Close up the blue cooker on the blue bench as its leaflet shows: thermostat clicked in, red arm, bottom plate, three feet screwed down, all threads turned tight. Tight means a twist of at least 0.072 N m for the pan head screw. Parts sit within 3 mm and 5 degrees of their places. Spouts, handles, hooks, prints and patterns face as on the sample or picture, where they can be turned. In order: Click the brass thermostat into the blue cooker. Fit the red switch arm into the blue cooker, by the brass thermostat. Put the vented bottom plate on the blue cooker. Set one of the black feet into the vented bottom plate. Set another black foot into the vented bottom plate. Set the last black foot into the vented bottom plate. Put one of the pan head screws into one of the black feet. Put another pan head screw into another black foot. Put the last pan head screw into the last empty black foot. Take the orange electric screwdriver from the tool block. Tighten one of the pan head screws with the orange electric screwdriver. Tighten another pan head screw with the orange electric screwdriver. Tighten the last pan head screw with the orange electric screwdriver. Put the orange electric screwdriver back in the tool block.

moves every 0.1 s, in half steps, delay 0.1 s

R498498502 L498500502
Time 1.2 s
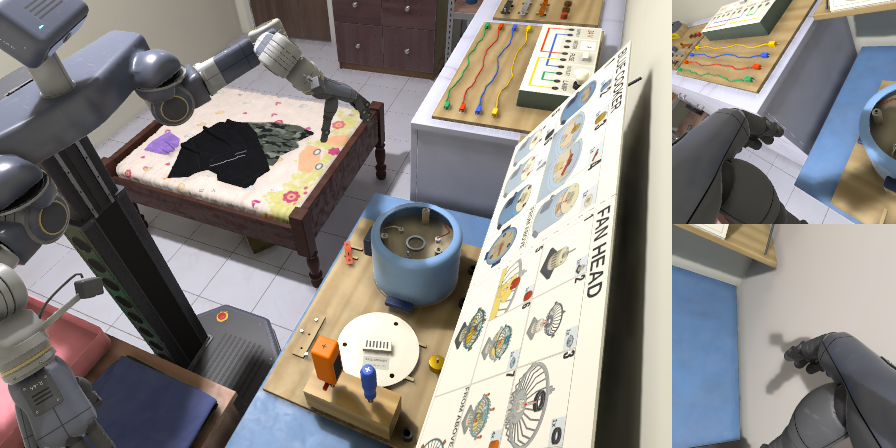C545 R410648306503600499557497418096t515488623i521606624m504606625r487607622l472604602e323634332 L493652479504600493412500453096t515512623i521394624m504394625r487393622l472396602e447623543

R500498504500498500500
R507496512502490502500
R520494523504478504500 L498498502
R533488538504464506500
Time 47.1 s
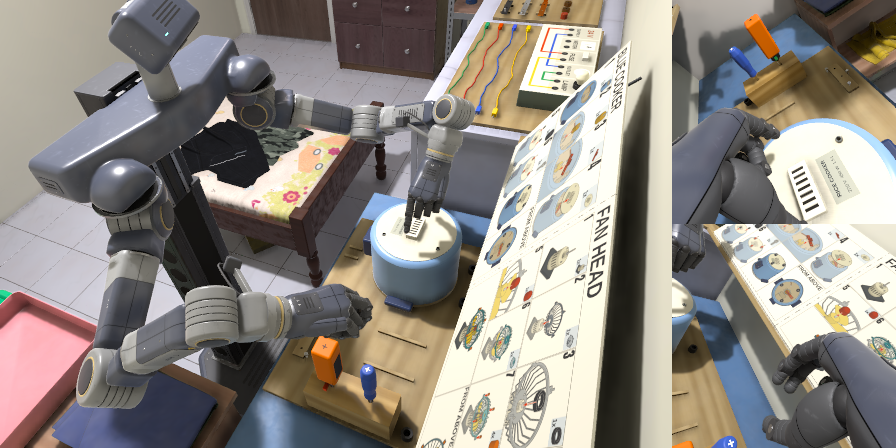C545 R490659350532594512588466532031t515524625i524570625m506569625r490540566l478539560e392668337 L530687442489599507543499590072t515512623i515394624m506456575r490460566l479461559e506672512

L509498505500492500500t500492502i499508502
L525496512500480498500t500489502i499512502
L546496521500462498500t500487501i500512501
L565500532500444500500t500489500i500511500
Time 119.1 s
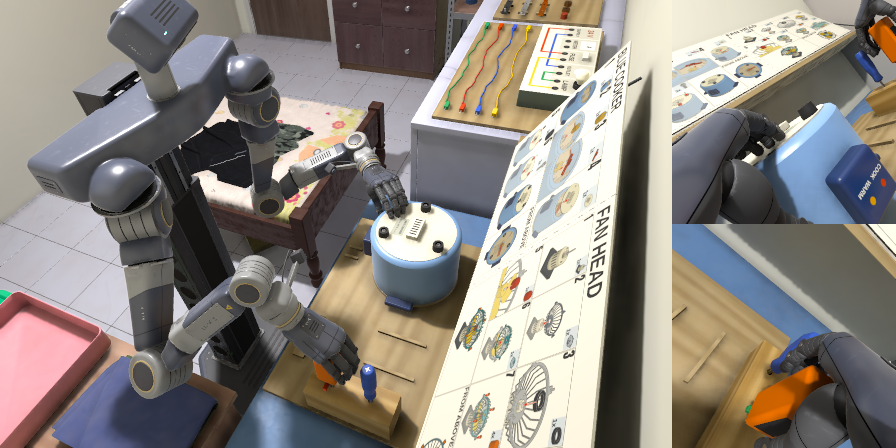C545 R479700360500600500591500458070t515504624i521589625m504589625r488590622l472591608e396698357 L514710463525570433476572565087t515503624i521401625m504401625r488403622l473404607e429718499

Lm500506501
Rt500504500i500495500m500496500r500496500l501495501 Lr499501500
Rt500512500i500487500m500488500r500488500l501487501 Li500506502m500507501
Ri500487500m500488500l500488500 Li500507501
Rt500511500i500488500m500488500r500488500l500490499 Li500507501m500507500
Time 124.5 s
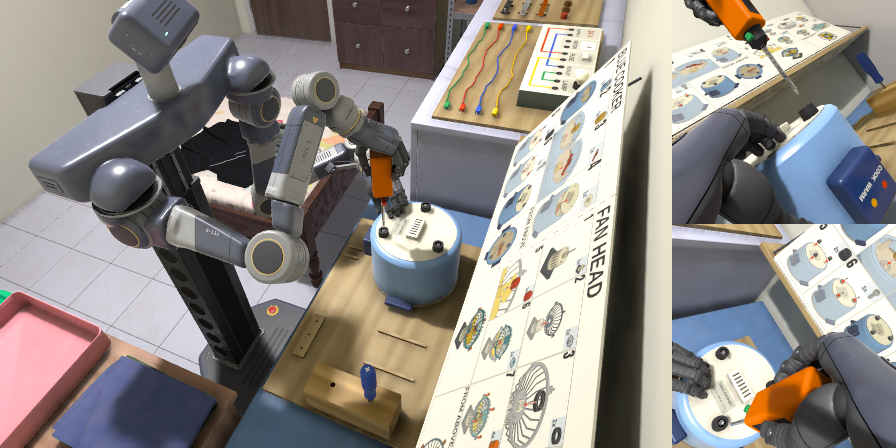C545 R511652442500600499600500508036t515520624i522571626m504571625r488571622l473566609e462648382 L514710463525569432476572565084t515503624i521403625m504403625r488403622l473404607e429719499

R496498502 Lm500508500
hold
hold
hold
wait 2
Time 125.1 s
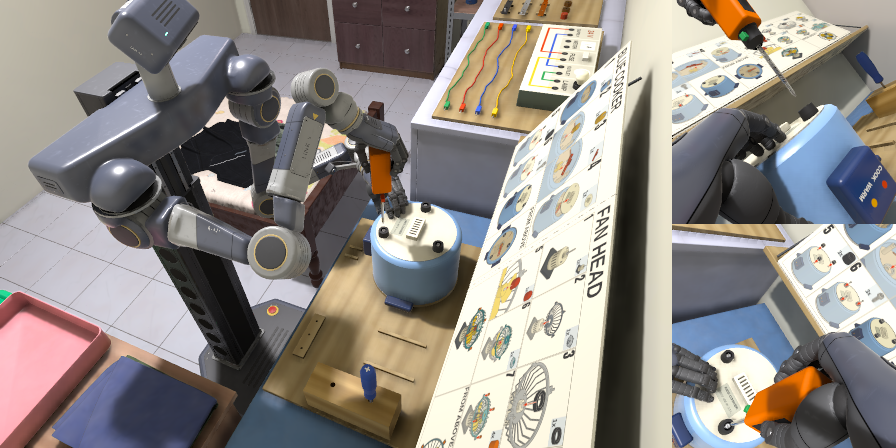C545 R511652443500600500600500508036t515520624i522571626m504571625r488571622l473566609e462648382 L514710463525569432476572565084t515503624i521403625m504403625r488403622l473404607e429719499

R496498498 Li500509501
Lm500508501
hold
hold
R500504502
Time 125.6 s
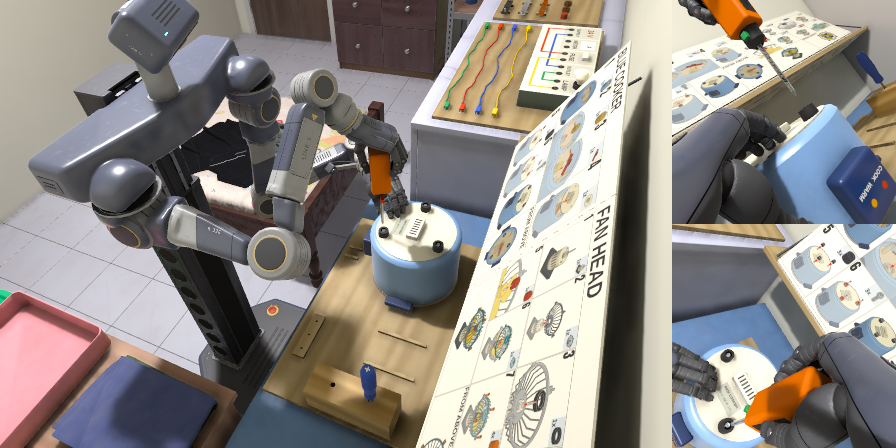C545 R510653442500600500600500508036t515520624i522571626m504571625r488571622l473566609e462648382 L514710463525569432476572565084t515503624i521404625m504403626r488403622l473404607e429719499

R500512502
R500514502
R500512500
R498510500 Lm500509500
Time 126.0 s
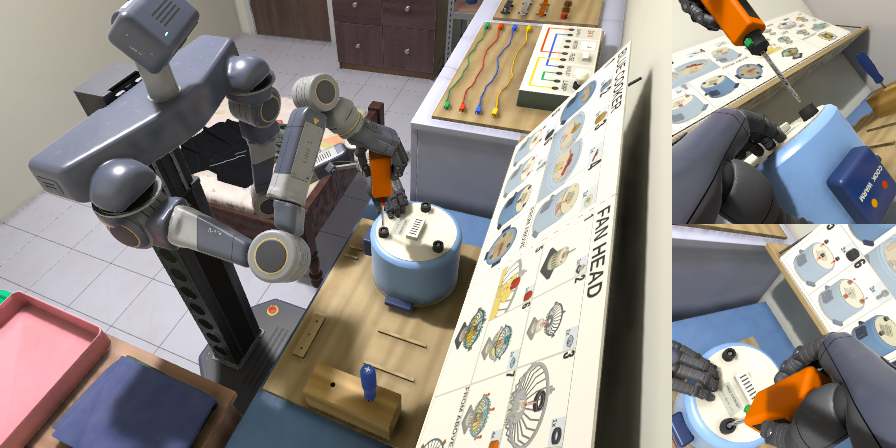C545 R511656443500600500600500508036t515520624i522571626m504571625r488571622l473566609e462650381 L514710463525569432477572565084t515503624i521404625m504403626r488403622l473404607e429719499

R498510500
R498510500
R498508500
R498508500
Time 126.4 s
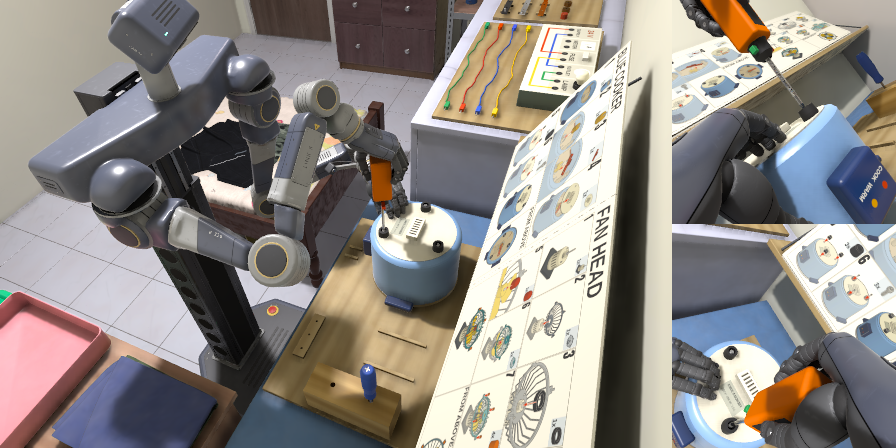C545 R511658443501600500600499508036t515520624i522571626m504571625r488571622l473566609e461652381 L514710463525569432477572565084t515503624i521404625m504404625r488403622l473404607e429719499

R498510500
R498514500
R498516500
R500518498 L500510500
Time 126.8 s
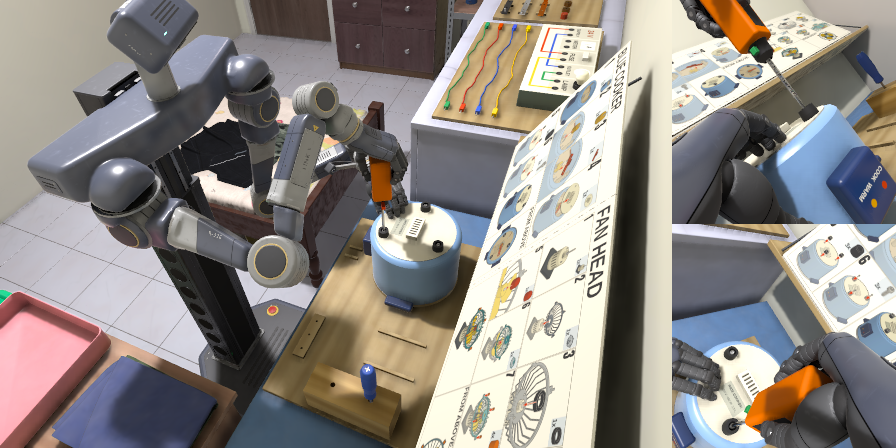C545 R511658443501600500600499509036t515520624i522571625m504571625r488570622l473566609e461653381 L514710463525569432476572565084t515503624i521404625m504404625r488403622l473404607e429719499

Rt501535488r501494498
Ri498478493m500489497 Lm500508500
Rt502536488
Rt502538487i499477493r500495499
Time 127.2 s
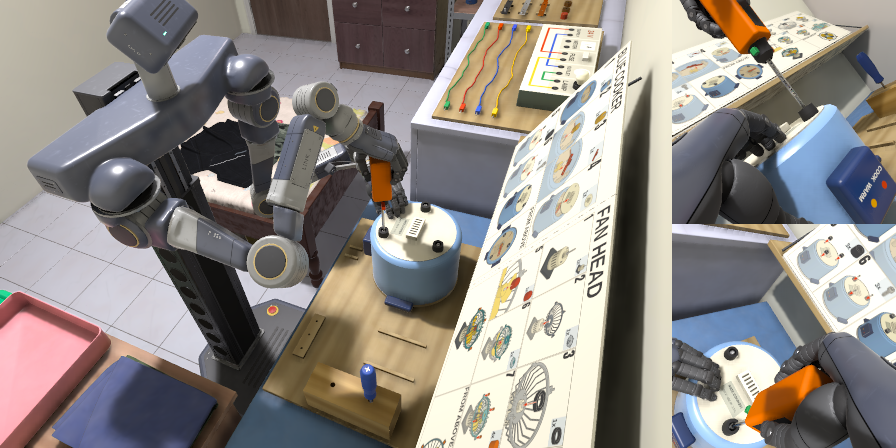C545 R511659443501600500600499509036t515520624i520570625m504570625r488570621l473566609e461653381 L514710463525569432476572565084t515503624i521404625m504404625r488403622l473404607e429719499

Rt502539486
R498518498
hold
hold
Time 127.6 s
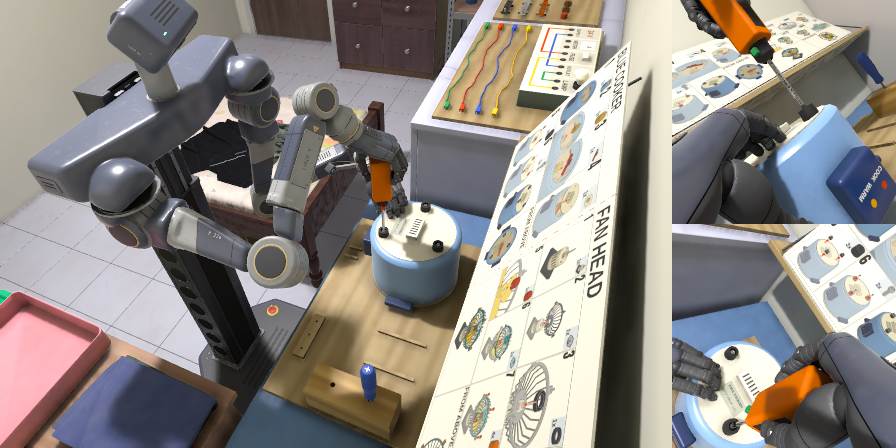C545 R511659443501600500600499509036t515520624i521571625m504571625r488570621l473566609e461653381 L514710463525569432476572565084t515503624i521404625m504404625r488403622l473404607e429719499

R500518498
hold
hold
Lm501508500
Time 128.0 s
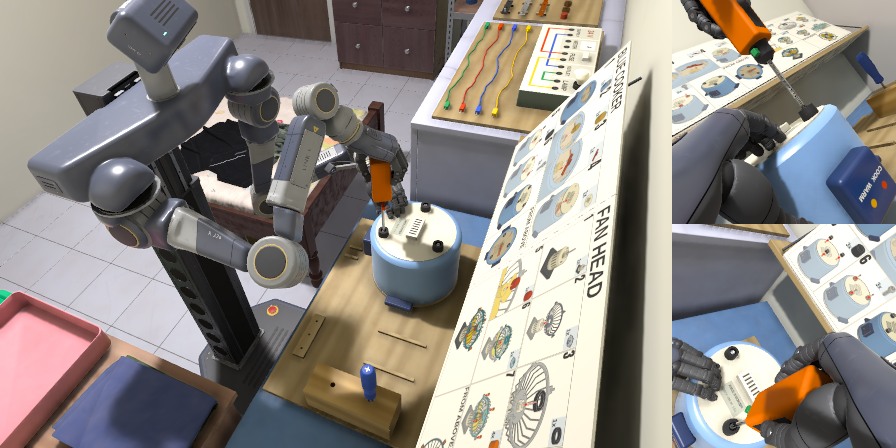C545 R511659443501600500600499509036t515520624i521571625m504571625r488570621l473566609e461653381 L514710463525569432476572565084t515503624i521404625m504404625r488403622l473404607e429719499

R500518498
Li500508501
R498518498
R498516498
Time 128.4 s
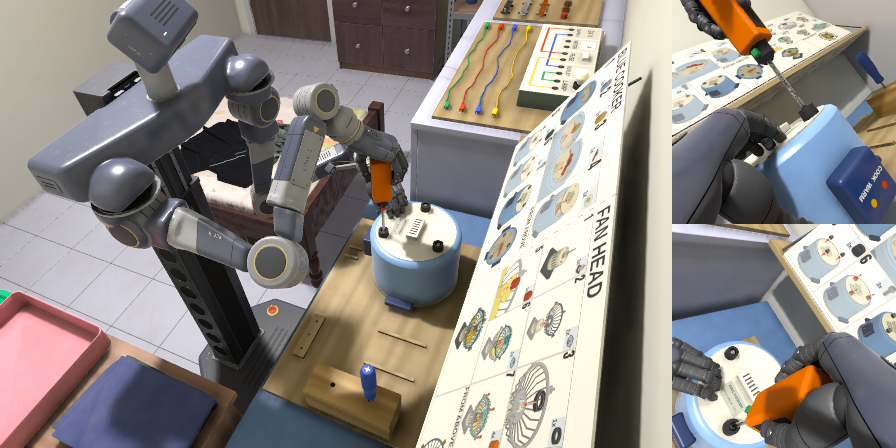C545 R511659443501600500600499509036t515520624i521571625m504571625r488570621l473566609e461653381 L514710463525569432476572565084t515503624i521404625m504404625r488403622l473404607e429719499

R498512498
hold
Rt501538487
hold
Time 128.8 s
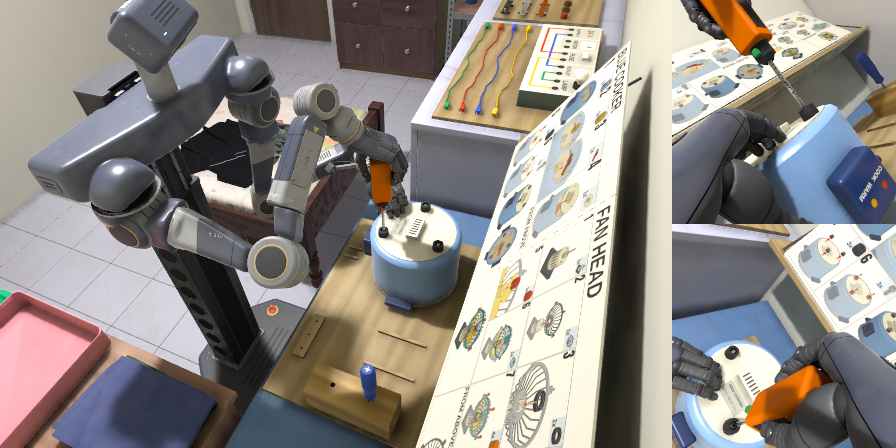C545 R511659443501600500600499509036t515520624i521571625m504571625r488570622l473566609e461653381 L514710463525569432476572565084t515503624i521404625m504404625r488403622l473404607e429719499

Lm500508500
hold
Rt501537488i499478493
R500508498
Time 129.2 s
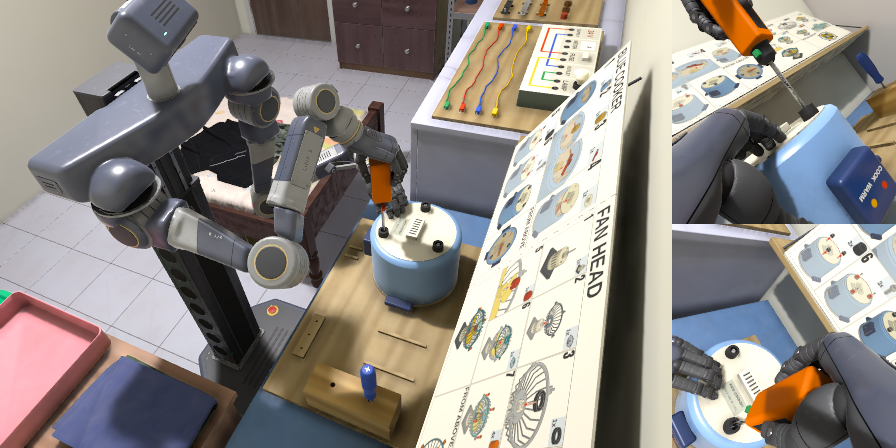C545 R511660443501600500600499509036t515520624i520570625m504571625r488571622l473566609e461654381 L514710463525569432476572565084t515503624i521404625m504404625r488403622l473404607e429719499

hold
Rt503536488i500479494
hold
hold
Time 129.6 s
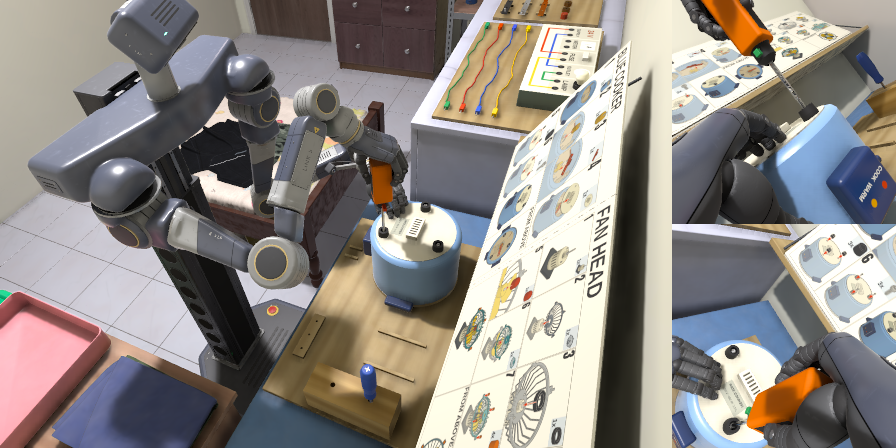C545 R511660443501600500600499509036t510519624i521569625m504571625r488573622l473566609e461654381 L514710463525569432476572565084t515503624i521404625m504404625r488403622l473404607e429719499

Rt509536489i499482495m500489497
Rt512536489i499484495r500492498
Rt515535490i499486495m500490497r500492498 Lm500507500
R500510496t517534491i499487496r500492498
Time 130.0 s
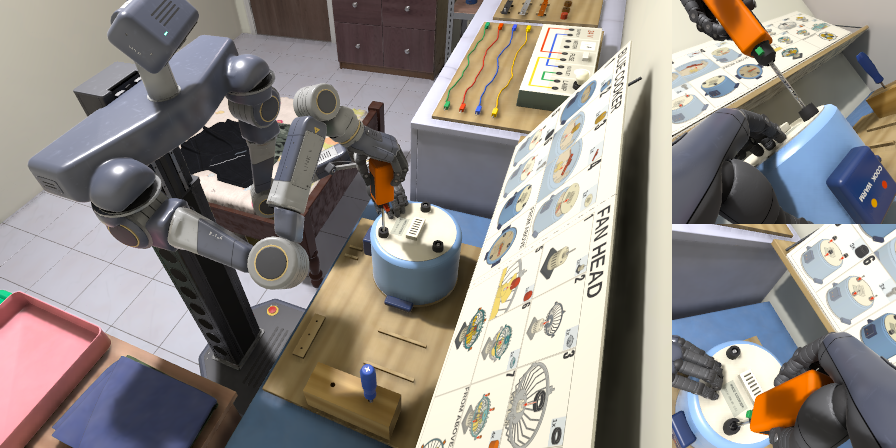C545 R511660443501600500599499511036t504518623i521566625m505571626r488576622l473566609e461654381 L514710463525569432476572565084t515503624i521404625m504404625r488403622l473404607e429719499

R500510496t520533491i499488497m499490497r500492498
Rt521534491
Rt522534490r500493498
Rt523534490 Lm500508500
Rt524534490i499488496r499493499
hold
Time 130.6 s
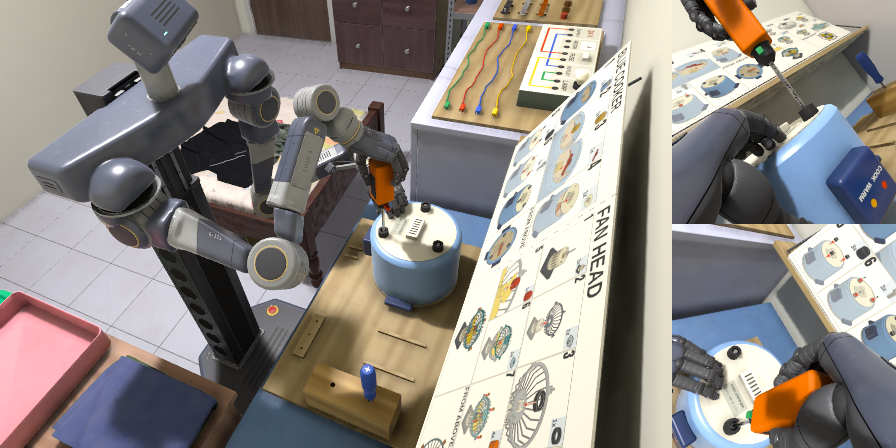C545 R511660443501600500599499511036t506518624i521567625m505571625r489576622l473566609e461654381 L514710463525569432476572565084t515503624i521404625m504404625r488403622l473404607e429719499

hold
Li499508502
R500508496500500502500t524536489i499487496
R498498496500486502500
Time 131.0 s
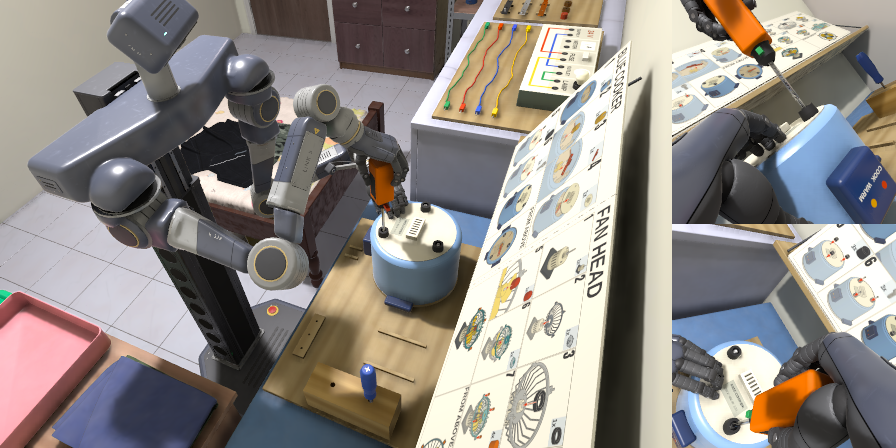C545 R511660443501600500599499513036t507518624i521567625m505571625r488575622l473566609e461654380 L514710463525569432477572565084t515503624i521403626m504404625r488403622l473404607e429719499

R496492496500474502500
R496490498500468500500e492502483 Li500508501
R494488499500468498500i498483495r500494499e492500483 Lm500507501
R492488499502468498500e493504487
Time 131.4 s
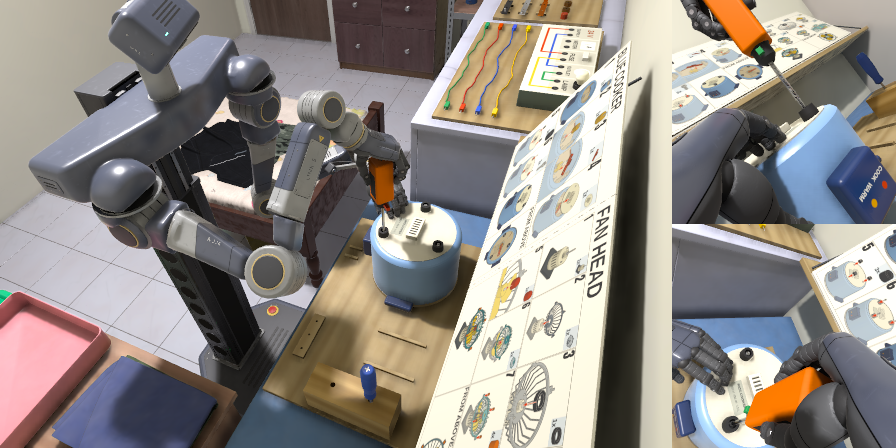C545 R510659442500600499591500541036t518520625i520571626m504571626r487571621l473566609e459655377 L514710463525569432477572565084t515503624i521404626m504404625r488403622l473404607e429719499

R494488501502466500500t512532489
R494488501500464500500t509530490r500496499 Li500508500
R492488501500470498500t506528491
R494488501500486500500t502527492i501481495m500493498
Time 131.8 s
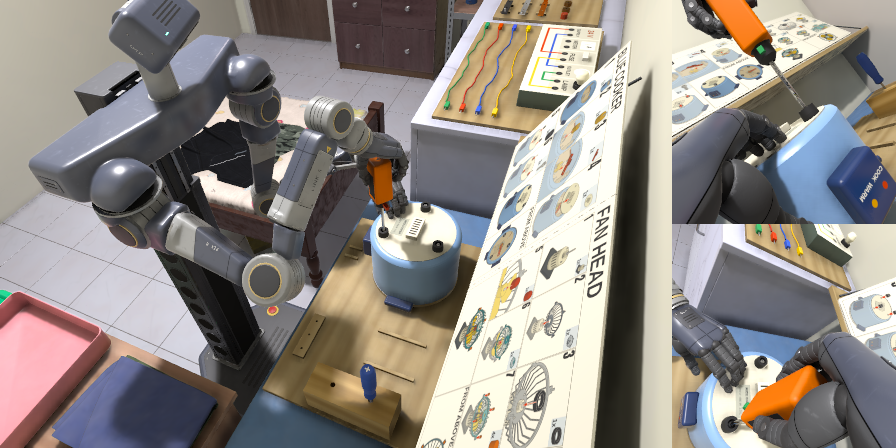C545 R509658442501600500579499561034t528521624i519571626m504568625r487567620l473566609e458657375 L514710463525569432477572565084t515503624i521404625m504404625r488403622l473404607e429718499

Rt496526493m500496498r500499500
R498500500500500502500t494526493
Rt494526493r500499500 Li500507501
Rt495527492m501494498
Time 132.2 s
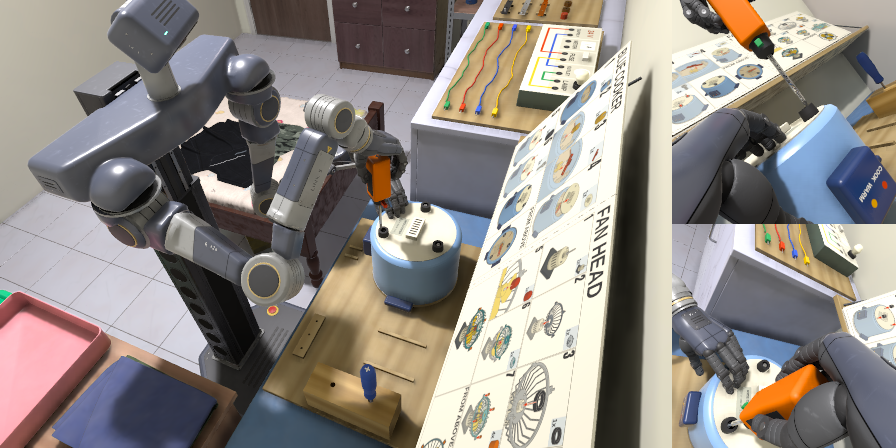C545 R509658442500600500578500562035t523520625i520572626m503569625r487567621l473566609e458657376 L514710463525569432477572565084t515503624i521404625m504404625r488403622l473404607e429718499

Rt496529492i500480494r500498500
hold
Rt497530491m500492497 Lm500506500
R498500500
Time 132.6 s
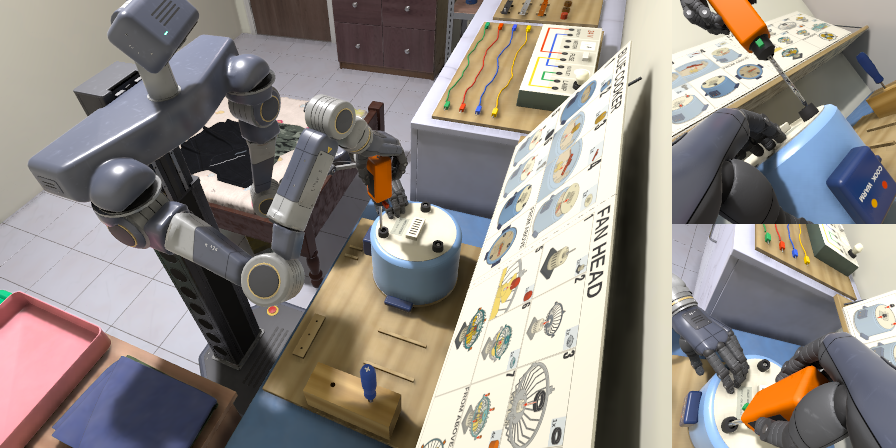C545 R509658442500600500578500562036t521520625i520571626m504569625r487567621l473566609e458657376 L514710463525569432477572565084t515503624i521404625m504404625r488403622l473404607e429718499

Rt497530490r501497499
Li499507502
R498498502500498500500t496531490
R498496502t497534489i501480494 Lm500507500
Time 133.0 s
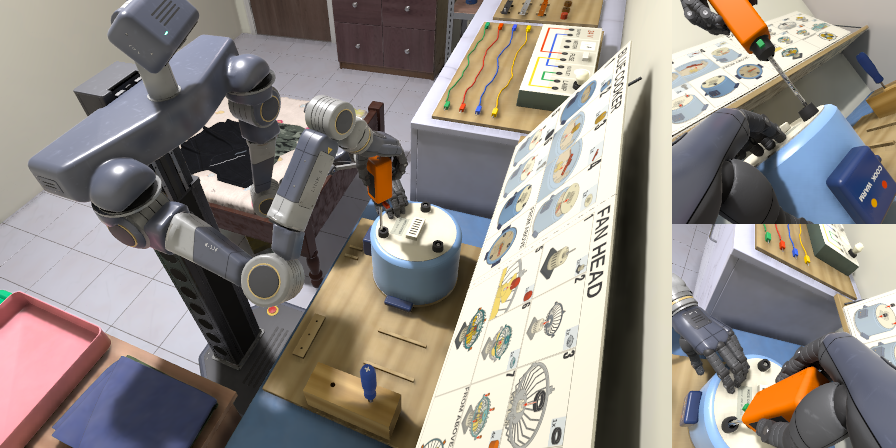C545 R509658442500600500578500563036t518519625i520571625m503570625r488568621l473566609e458657376 L514710463525569432477572565084t515503624i521403626m504403625r488403622l473404607e429718499

R502486502500502500500i501479494 Li500508501
R506474503500506500500m501491497
R524470518500518500500t498534489
R548472533500534500500i499480494
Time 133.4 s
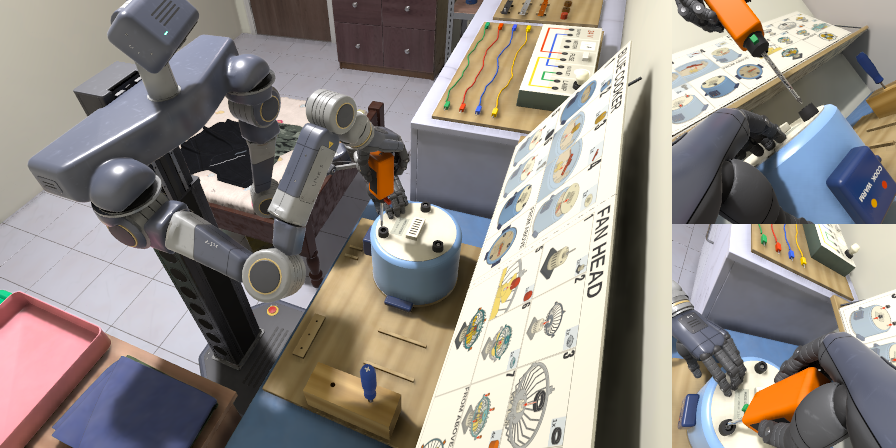C545 R512654444500600500582500558036t517519625i521570626m504570625r488569621l473566609e460653378 L514710463525569432477572565084t515503624i521404626m504404625r488403622l473404607e429718499

R567478548500548500500
R580484554500558500500t498532490i499481494m500491497
R582492554500554500500e523446586
R577500551500544500500e515454585
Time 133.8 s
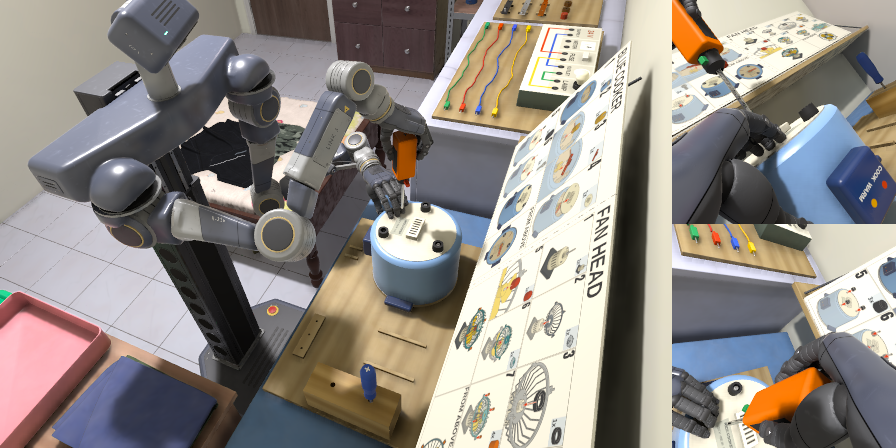C545 R528651455499600501597501523036t516519625i520570625m504570625r488569621l473566609e466642394 L514710463525569432477572565084t515503624i521404626m504404625r488403622l473404607e429718499

R560504540500530498500e507468570 Lm500506501
R541504528500516498500
R521500514t499533489 Li500508501
hold
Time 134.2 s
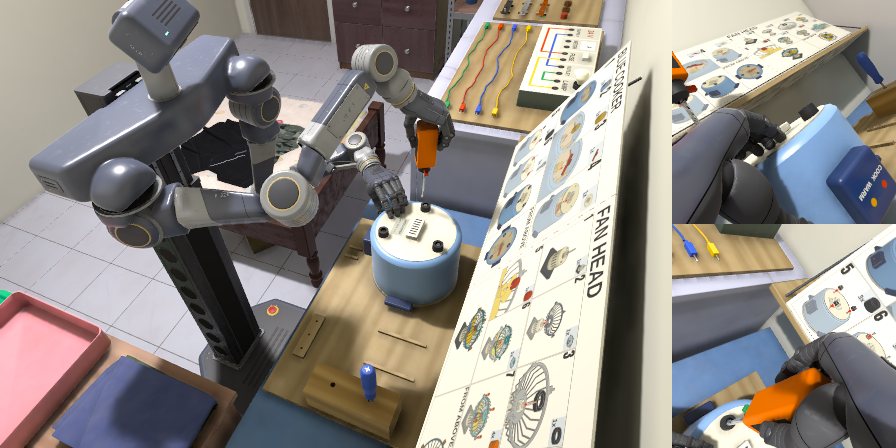C545 R538652462499600501600501508036t516519624i520570625m504570625r488569621l473566609e467637406 L514710463525569432477572565085t515503624i521403625m504403625r488403622l473404607e429719499

R498498498
Lm500507500
Rt499535489i500480494m501491497 Li500508501
R500502500496500498500
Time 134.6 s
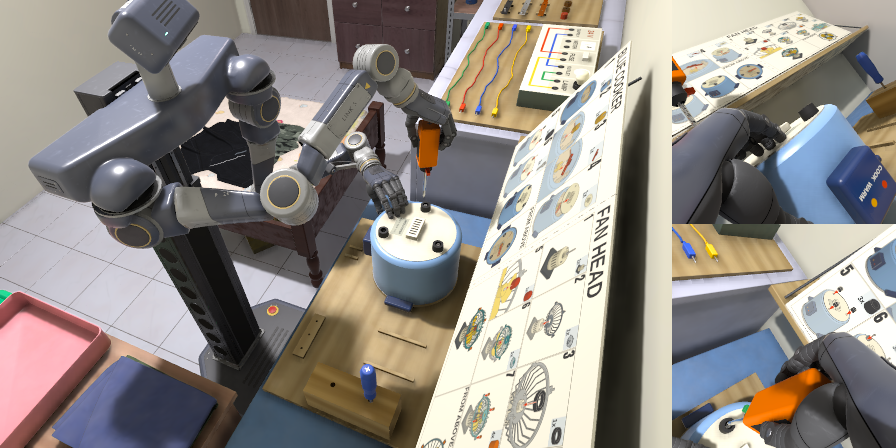C545 R538652461499600501600501508036t515519624i520570625m504570625r488570621l473566609e467637406 L514710463525569432477572565084t515503624i521403625m504403625r488403622l473404607e429719499

R500508498494500499500
R500512498496500498500
R500512498t500534489i500481494 Li499509501
R498510498498500500500
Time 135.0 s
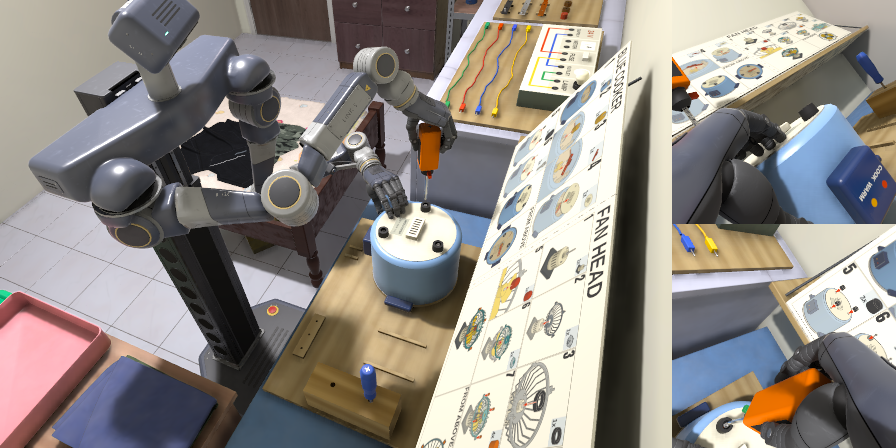C545 R539655461500600498600500508036t515519624i521570625m504570625r488570621l473566609e467639406 L514710463525569432477572565084t515503624i521403625m504403625r488403622l473404607e429719499

R498506498 Lm499507501
R498506500
R498508500
R496508498 Lm500507500
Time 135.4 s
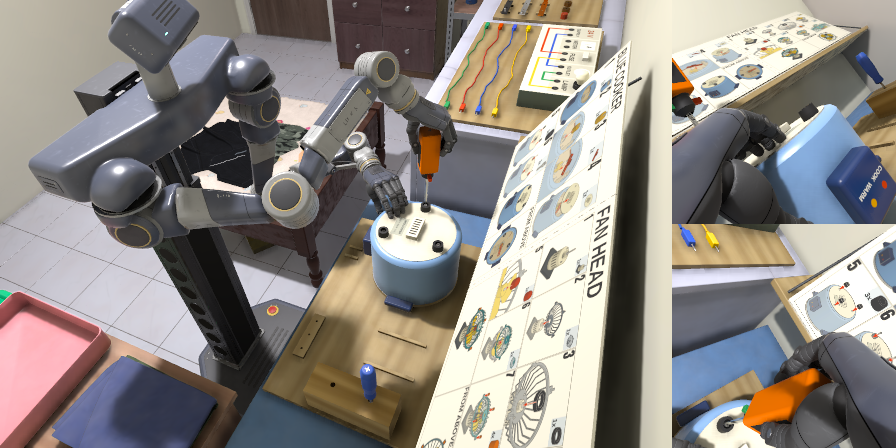C545 R539657461500600497600501508036t515519624i521570625m504570625r488570621l473566609e467640406 L514710463525569432477572565084t515503624i521404625m504403625r488403622l473404607e429719499

R498508498
R498512498
R498516498
R498520498 Li500508501
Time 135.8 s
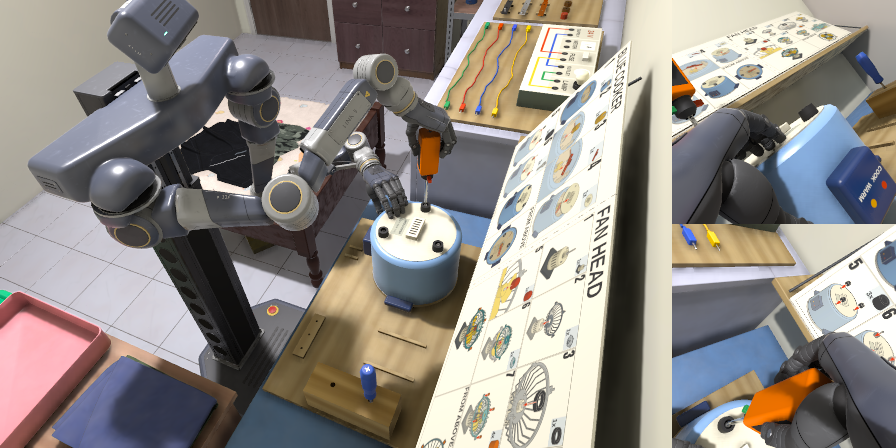C545 R539658461501600497600499509036t514519624i521569625m504570625r488570621l473566609e467641406 L514710463525569432477572565084t515503624i520404625m503404625r488403622l473404607e429719499

R500522498t502536488r500493498
R500524498t502538488
Rt502539487i499481494 Li501508501
Rt504539486i499480494m500490497r500497500 Lm501507500
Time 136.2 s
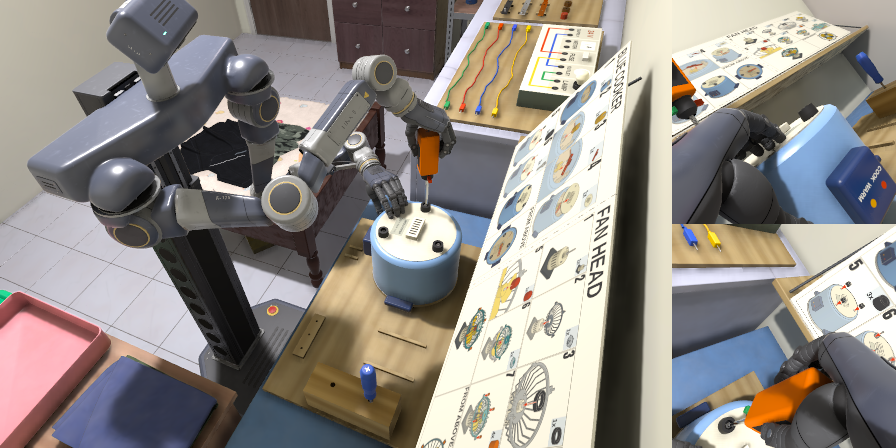C545 R539658462501600497600499509036t514519624i521569625m504570625r487570621l473566609e467641406 L514710463525569432476572565084t515503624i521404625m503404625r488403622l473404607e429719499

hold
Rt504540486m500489497
hold
R500524496
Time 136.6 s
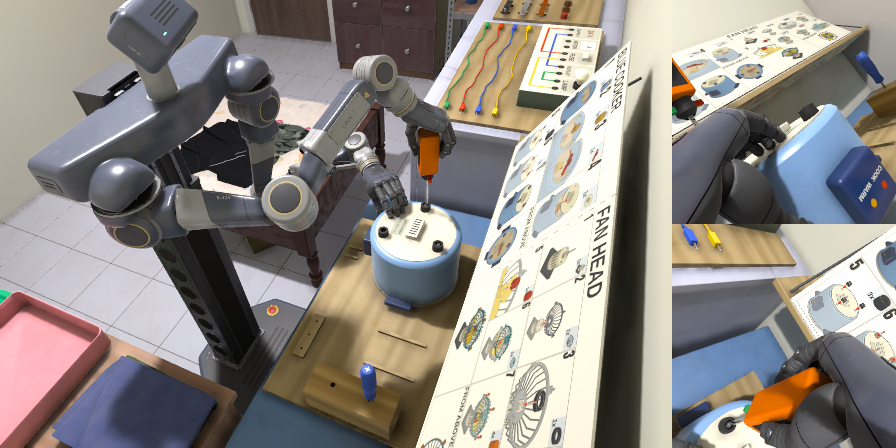C545 R539658462501600497600499509036t515519624i521570625m504570625r487570621l473566609e467641406 L514710463525569432476572565084t515503624i521403625m504403625r488403622l473404607e429719499

Li500509501
Rt503538487r500496499
hold
R500524496
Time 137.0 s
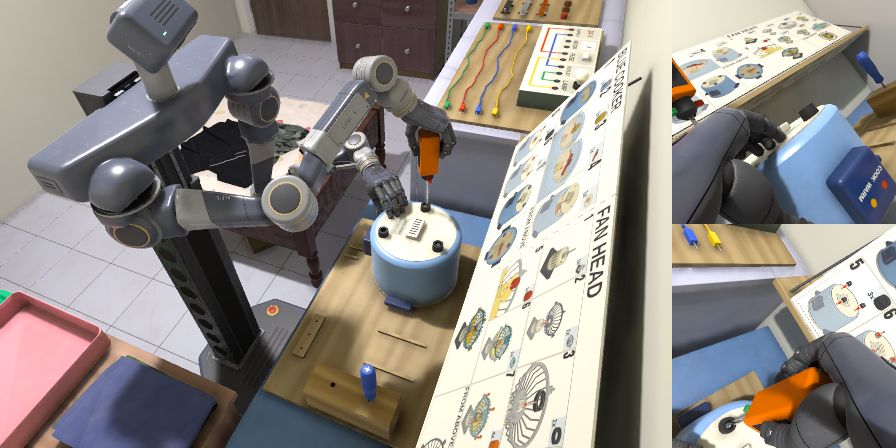C545 R539658462501600498600499509036t516519624i521570625m504570625r487570621l473566609e467641406 L514710463525569432476572565084t515503624i521404625m504403625r488403622l473404607e429719499

hold
hold
R500524496
Rt503537487i500480494m501490496
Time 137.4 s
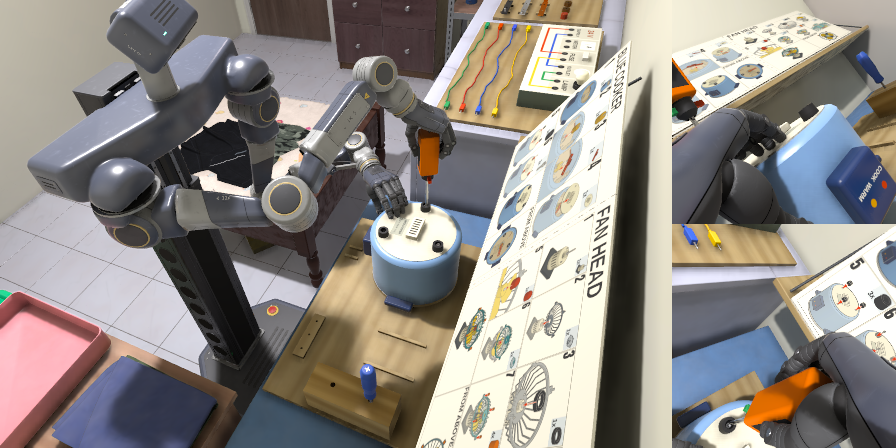C545 R539659462501600498600499509036t516519624i521570625m504570625r487570621l473566609e467642405 L514710463525569432476572565084t515503624i521404625m504404625r488403622l473404607e429719499

R500524496 Lm500507501
R500522496
R500518496t503539486i499478494m500489497
Rt503541485i499478493
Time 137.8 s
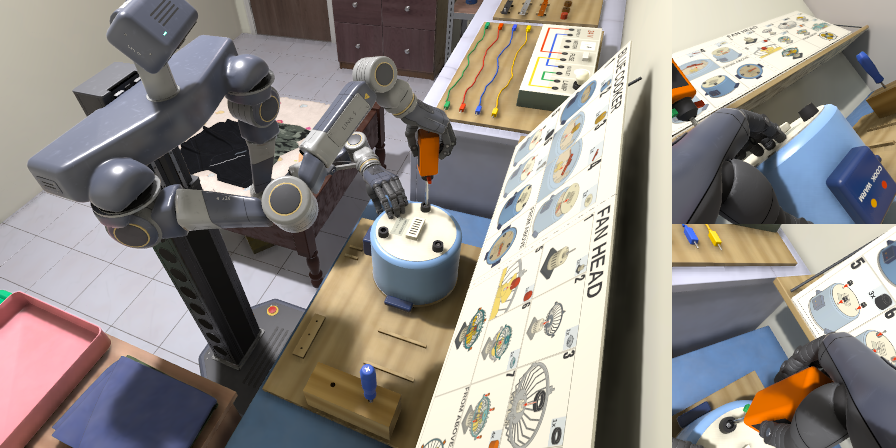C545 R539659462501600497600499509036t517520624i521570625m504570625r487570621l473566609e467642406 L514710463525569432476572565084t515503624i521404625m504403625r488403622l473404607e429719499

hold
Lm500508500
Rt502539486m500488496
R500512498
